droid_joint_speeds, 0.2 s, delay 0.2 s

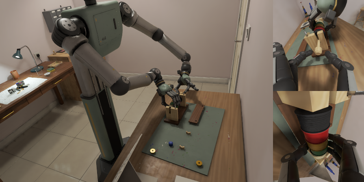R joints 42 0 -104 81 25 -102 79, 469 49 82, 62 -37 -69, 74 0 67, 47, tips 0 -32 144, 23 29 146, 0 32 147, -23 30 146. L joints 27 50 -59 65 -45 49 72, 472 221 79, 15 -93 -33, -91 0 -42, 34, tips 0 27 145, 23 -100 132, 0 -25 146, -23 -101 131. Torso joints 892. Base. Camera 814 -811 762, -49 71 -51, 86 49 -15

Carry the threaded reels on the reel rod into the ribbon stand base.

[0.00, 0.00, 0.00, 0.00, 0.00, 0.00, 0.00, 0.75, 0.000, 0.000, 0.000, 0.000, 0.000, 0.000, 0.000, 0.000, 0.000, 0.000, 0.000, 0.000, 0.00, -0.01, 0.00, -0.01, 0.00, 0.00, 0.00, 0.73, 0.000, 0.000, 0.000, 0.000, 0.000, 0.000, 0.000, 0.000, 0.000, 0.000, 0.000, 0.000, 0.000, 0.000, 0.000, 0.00]
